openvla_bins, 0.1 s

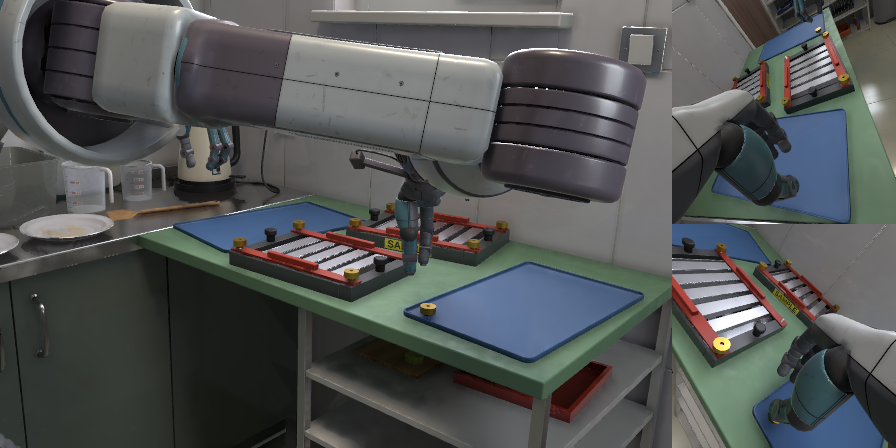R 129 58 1203, -2 96 27, 23 -26 94, 35, tips 21 31 153, 30 86 155, 5 86 154. L -312 -147 1653, -2 96 27, -94 -11 33, 35, tips 21 -30 154, 30 -85 154, 5 -86 154. Base. Camera 477, 2 -96 -27

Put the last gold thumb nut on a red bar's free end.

133 134 126 128 118 125 74 128 128 128 128 128 128 128 128 128 128 128 128 128 128 128 74 128 128 128 128 128 128 128 128 128 128 128 128
